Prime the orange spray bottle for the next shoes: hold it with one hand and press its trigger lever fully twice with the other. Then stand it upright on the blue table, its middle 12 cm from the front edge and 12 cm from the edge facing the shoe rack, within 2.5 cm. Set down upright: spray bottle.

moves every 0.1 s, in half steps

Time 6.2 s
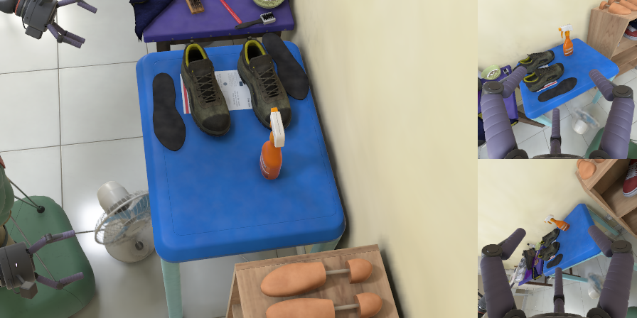C561 R434792361590517540531541414102e382694334 L423789500591536480490472405102e326690512

R497496501500500500486 L497498501500500500460
R501498503 L499498497500500500460
R507502508498498499500 L504500493500502500460
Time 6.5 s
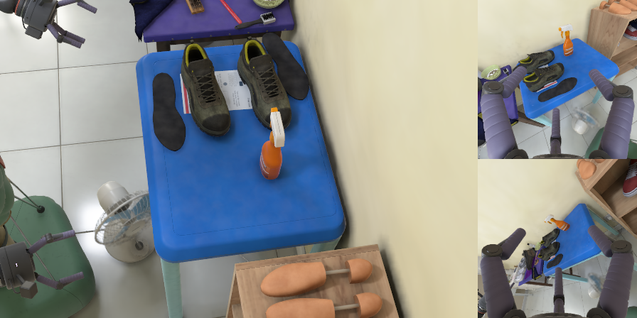C561 R434792361590517540531541414102e382694334 L423789500591536480491472405102e326690512

R527510523499494497500 L514504482503504499500
R551520540498488495500 L528508467505508498500
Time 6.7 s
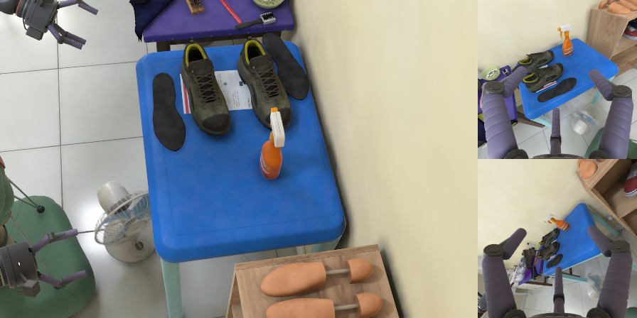C561 R435792362590517541532540414096e383695334 L424789499591536479490472405097e327690512

R573528558497484492500 L542514454509512500460
R588534570496482491500 L552518444509514500460
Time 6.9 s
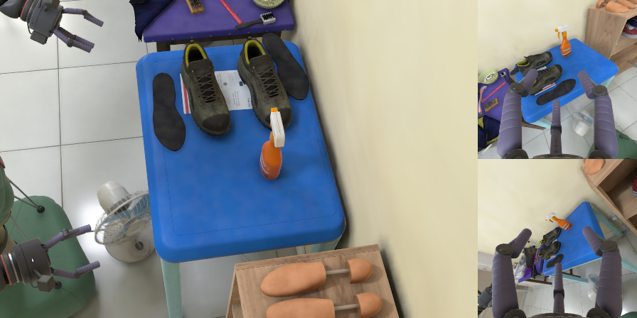C561 R441795367588515545537539415088e388699334 L427790495590536477487474404062e331691511

R593538577496480491500 L555520441511516501460
R594540580494480490500 L555520438511516501460
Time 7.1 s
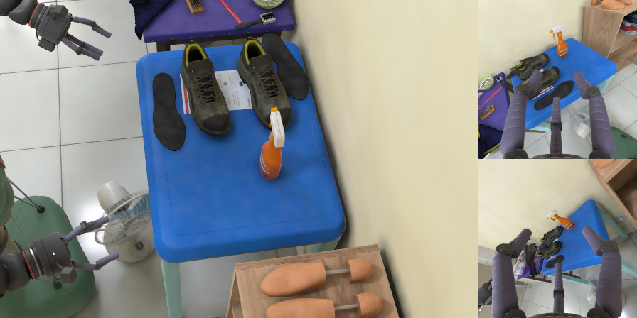C561 R450798373586513550543537417088e395703335 L432792490589537475482477404054e336693510

R595540581494480490500 L555520436510516498460
R595540581494480490500 L555520436510516498462
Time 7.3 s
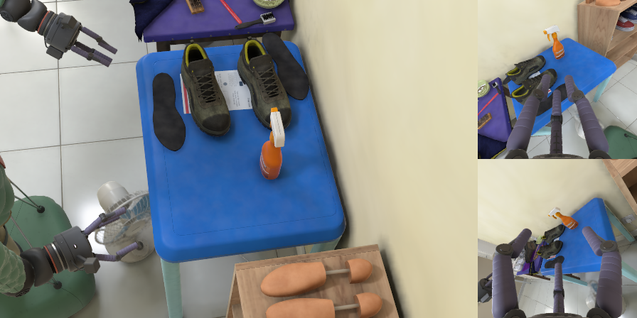C561 R458802380583511555549534420088e403708337 L437794485588538472478480405018e341695509

R598540580494480490500 L555520438510516498500
R598538580494480490500 L555520438511516501500
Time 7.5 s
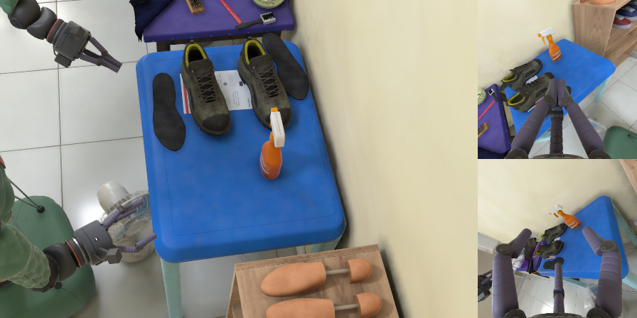C561 R467806387580510560555531422088e410713340 L442796479587539468473483405002e346697507

R596538579494480490500 L555520438511516501500
R595538581496480491500 L555520438509516500500
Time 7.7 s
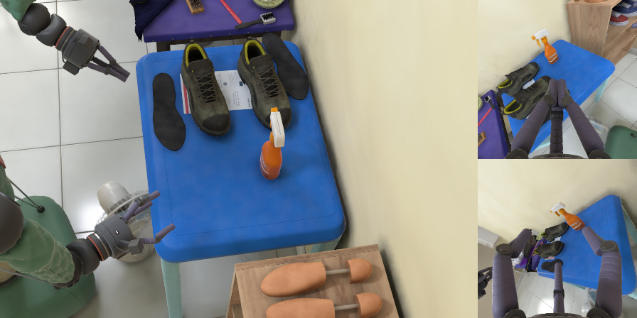C561 R475809394576509564560528425088e416718343 L448798474585540466469486406002e351699505

R596540579496480491500 L555520438510516498500
R598540580493480492500 L556520439510516498500
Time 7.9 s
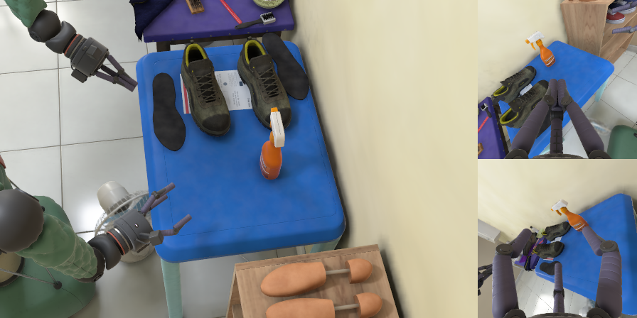C561 R484813400572507569565526429088e422723347 L453800468583541463464488407002e356701502

R596540579493480492500 L556520439510516498500
R596540579494480490500 L555520438511516501500
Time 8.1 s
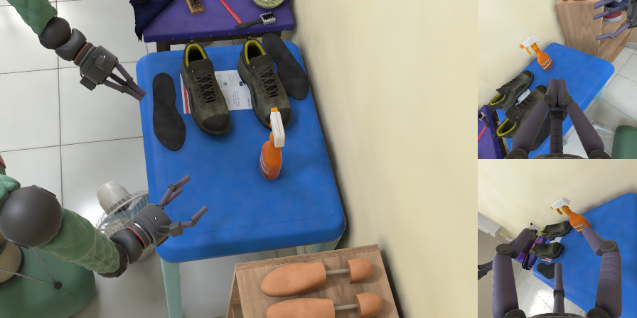C561 R490816405569507572569524432088e428729351 L457802464582542461461491408002e361704500

R596540579494480490500 L554520440511516501500
R596540579494480490500 L555518438511516501500
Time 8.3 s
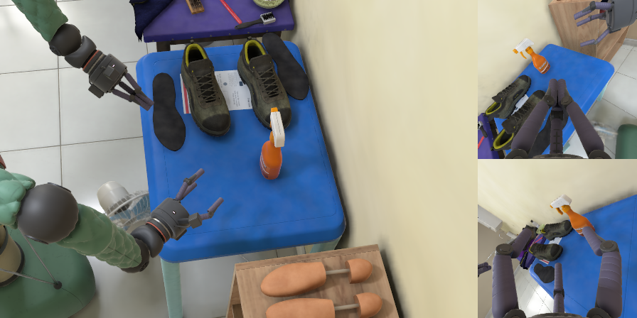C561 R501821414563506577575520437088e433735355 L463805458579544458455494411002e366706497

R596538579494480490500 L553518442510516498500
R596540579494480490500 L549518444509516500500
